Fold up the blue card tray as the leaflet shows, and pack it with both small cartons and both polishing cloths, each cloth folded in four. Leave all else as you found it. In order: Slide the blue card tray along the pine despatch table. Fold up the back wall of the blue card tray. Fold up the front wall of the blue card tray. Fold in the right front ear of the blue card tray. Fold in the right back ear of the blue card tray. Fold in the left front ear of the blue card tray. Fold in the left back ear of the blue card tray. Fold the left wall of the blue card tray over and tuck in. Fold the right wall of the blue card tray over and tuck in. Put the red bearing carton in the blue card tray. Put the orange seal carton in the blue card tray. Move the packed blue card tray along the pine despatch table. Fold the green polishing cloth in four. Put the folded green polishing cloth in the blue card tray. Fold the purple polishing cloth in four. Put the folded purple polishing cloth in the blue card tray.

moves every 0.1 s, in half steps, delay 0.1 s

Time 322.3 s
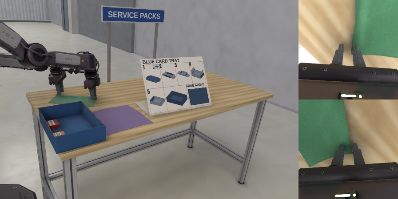C522 R426631570503598521517479596020e384555485 L375631580503598520483521404020e287578555

R498494496
hold
hold
L498496499
R497488498e501488506 L498488499e509492501
R497472498e501472506 L500474497e510476500
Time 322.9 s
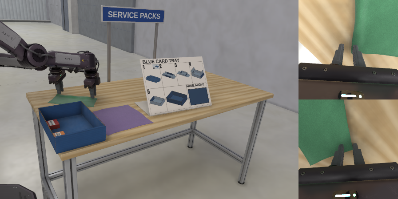C522 R426630570503598521517479596020e384556484 L375630580503598520483521404020e287578556

R498462496e501458506 L500462497e507464497
R498464496e504458505 L498464499e505464496
R498476496e503468507 L497476498e505476496
hold
R498496499
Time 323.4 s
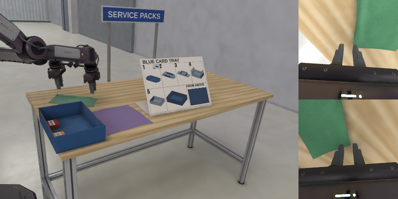C522 R426622570503598521517479596020e384548484 L375622579504598521483521404020e287571556

hold
hold
hold
R497498480497506500503 L501498496497506500503
R496496468494514501507 L502498494496514502507
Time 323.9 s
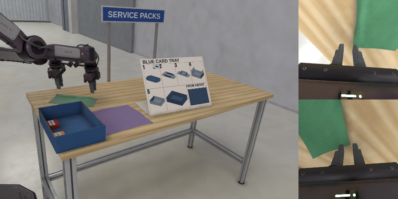C522 R426622570503598521517479596020e384548484 L375622579504598521483521404020e287571556

R495496462494516501500 L501498491496516502500
R494496464494516501511 L503496492494516501510
R493498461494518501500 L505496493494518501500
R495496459494520501505 L506496492494520501505
R492498455493520503500 L505496489493520503500
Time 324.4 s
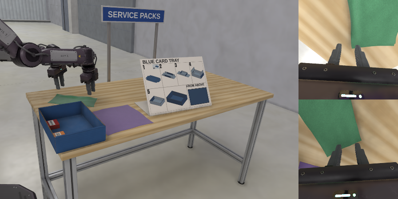C522 R425621560505599514533485593036e379556476 L377622578505599514466515407036e288571551

R490496456492520504505 L505496489493520503505
R489498457494522505500 L507498493493522503500
R487498459495524504505 L510498497493524503505
R486498465495524504500 L510498503495524504500
R484498474497524505504 L511498508496526502504
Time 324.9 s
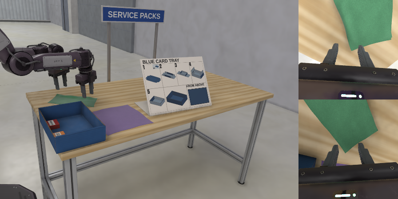C522 R422621549504600508551491585046e374561472 L379621576504600507449509415046e291572548

R485498477497526505500 L514498512496526502500
R483498476497526505505 L515496510496526502505
R480498476497526505500 L513498509498526503500
R479500478497526505505 L516498509497526505504
R480500481498528506500 L517498507497526505500
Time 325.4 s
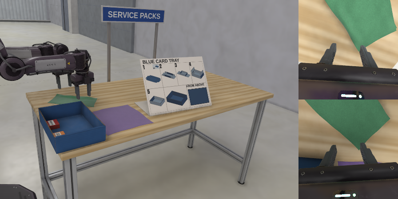C522 R418621543501600504571496570055e366565470 L383621579502600503429504430055e297571547

R478500482498528506500 L517498507498526503503
R475500487502526504500 L519500504499528502500
R473502493503526502504 L523502502498528499500
R473502496503526502500 L522502501500526500500
R475502497503526502500 L522502501501524498503
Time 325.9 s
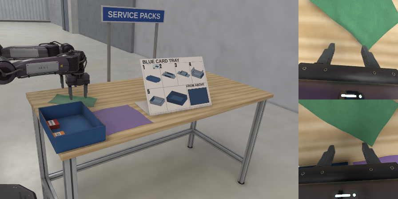C522 R411621539497600505588500547064e357568467 L389622581500600500412500453062e306568548

R477502498503526502500 L521502498501526498500
R477502501504526501503 L521502495500526500500
R478504504506524502500 L521502495500524500500
R480504503506524502500 L518502496500524500504
R479502505504524501500 L516502494500524500500
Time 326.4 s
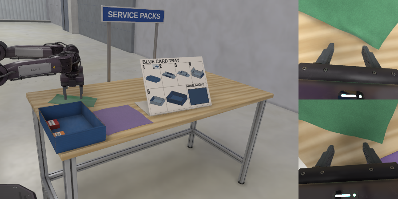C522 R405623540497599510597500523067e352570464 L396623580500600500403500476069e311566549

R479502505504522501503 L516500492501522498500
R483502507504520501500 L513502489500522497500
R484504508504520501500 L512502486498520499500
R486506512506520499500 L512504484500518500500
R488504516506516499500 L510506483500516500500
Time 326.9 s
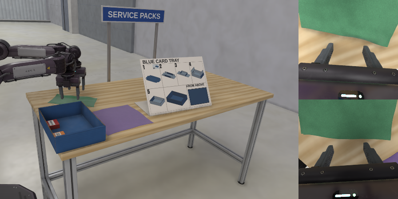C522 R401624542499599514600500505070e350571461 L399624578500600500400500496069e313565549

R492504519506514499500 L507506480500516500500
R493504517506514499500 L504504481500514500500
R494502508504508501500 L501502488500508500500
R497500500
hold
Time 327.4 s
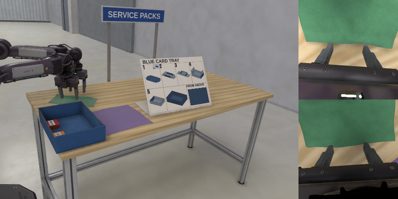C522 R399625546502598519600500491070e350571460 L402626574500600500400500509069e314565549

hold
L498498499
hold
R499498502
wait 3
R498506496503500500486 L497506498501500498487
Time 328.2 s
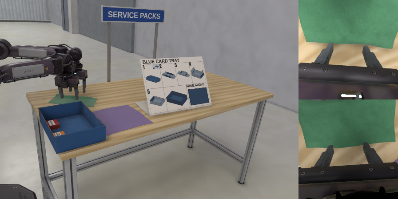C522 R399625546501598519600500492070e350571460 L402626574500600500400500509069e315565549

R496514495503500500476 L495516497501500498477
R496520495503500500500 L497520498
R497522498506500499500 L498522499
R498522499 L498520499
R500518497 L498516499
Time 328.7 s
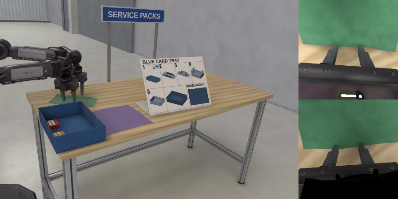C522 R399629546502597522600500492046e349571458 L401630574500600500400500509046e314565549

R501512498 L498512499500500500500
R498510499 L498510499
R497508500 L498506499
R498504499 L498504499
R498500499
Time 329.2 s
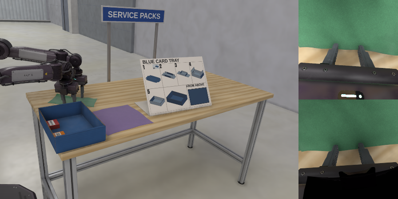C522 R399633546502597523600500492046e350571457 L401634574500600500400500509046e315564549

hold
hold
R498500499500500500492 L498500499500500500492
hold
L498500499500500500491
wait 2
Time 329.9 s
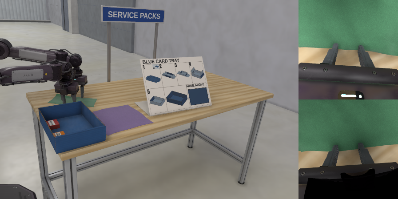C522 R399634546502597523600500492038e350571457 L401634574500600500400500509044e315564549

R498498499500500500503 L498500499500500500503
R498498499500500500496 L498500499500500500497
hold
hold
hold
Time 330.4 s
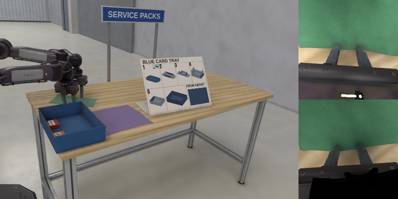C522 R399634546502597523600500492036e350571457 L402634574500600500400500509040e315564549

R500500500500500500495 L497500498500500500494
hold
hold
hold
R498498499500500500495 L497500500500500500495
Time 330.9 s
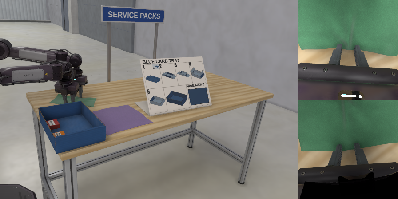C522 R399634546501597523600500492029e351571458 L401634574500600500400500509029e315564549

hold
hold
L498500499
R498500499501500498495 L498500499500500500495
hold
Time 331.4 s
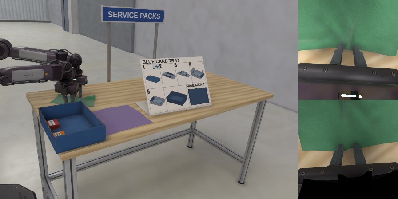C522 R399633546502597523600500492020e350571458 L401634574500600500400500509020e315564549

hold
hold
R498498499500500500495 L498500499501500498494
hold
hold
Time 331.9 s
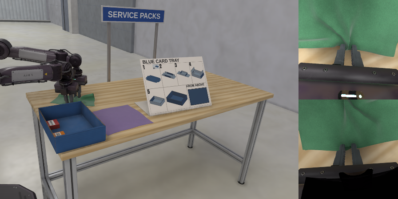C522 R399633546502597523600500492014e350571457 L401634574500600500400500509014e315564549

hold
R500500497500500500495 L498500499500500500496
hold
hold
hold
R498498499500500500497 L498500499500500500494
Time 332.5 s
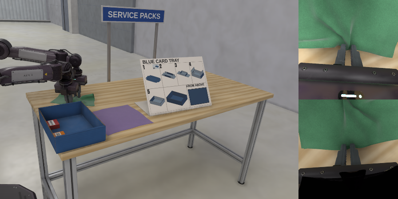C522 R399634546502597523600500492009e350571457 L401634574500600500400500509011e315564549

L498500499500500500494
R500498500500500500507 L498502499
hold
hold
hold
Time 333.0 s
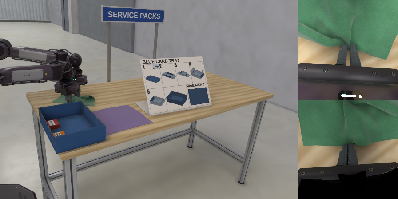C522 R399633546502597523600500492006e350571457 L401634574500600500400500509007e315564549

R498500499500500500493
hold
hold
hold
hold
hold
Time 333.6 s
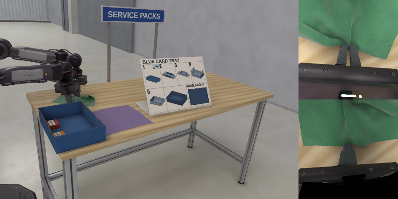C522 R399634546502597523600500492000e350571457 L401634574500600500400500509007e315564549

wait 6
R498492499 L498500499
R498484499 L498498499
R500478500 L498496499
R501474498500500500520 L497492500500500500490
R503472500 L497490500
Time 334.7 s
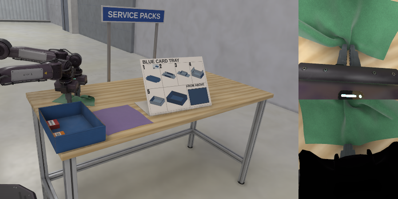C522 R399631546502597523600500492000e350571458 L401633574500600500400500509005e315564549

R502474501498500499540 L498488499
R503478502500500500540 L498486499
R503482502500500500540 L498482499
R500488503500500500538 L498482499
R502494501 L498486499
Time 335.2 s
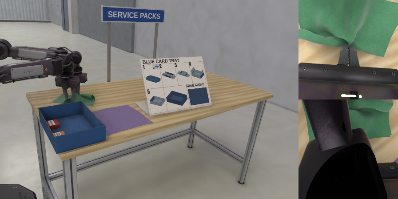C522 R400624547502597522600500492044e349571460 L401629574500600500400500509002e314565549

L498488499
L498490499
R498498499
L498498499
hold
hold
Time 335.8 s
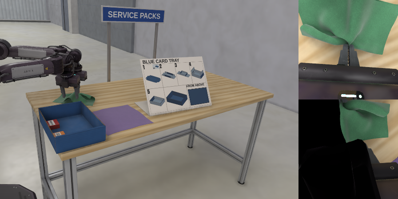C522 R400624547502597522600500492060e349571460 L401627574500600500400500509002e314565549

R500506507503500500512
R501516516
R503522517
R504522515501500498500
R500522510
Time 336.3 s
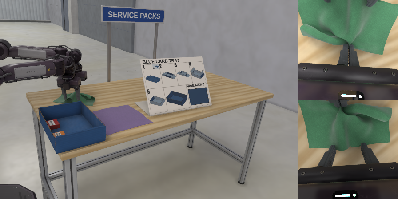C522 R401628550502597524600500492067e352570461 L401627574500600500400500509002e314565549

R499520504
R497514500502500501494
R498508499502500501486
hold
R498500499500500500480
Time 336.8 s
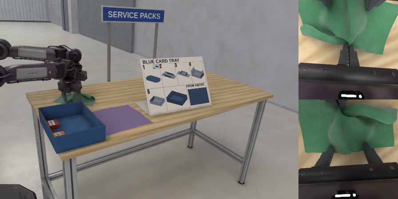C522 R401632551502597524600500491058e353570462 L401627574500600500400500509002e314565549

R498500499
R498502499500500500494
R498502499
R498502499
R498502499
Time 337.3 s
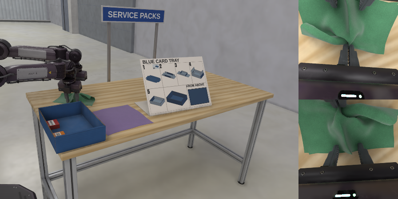C522 R401633551502597524600501491044e353570462 L401627574500600500400500509002e314565549

R498502499
R498502499
R498500499500500500505
hold
R498500499
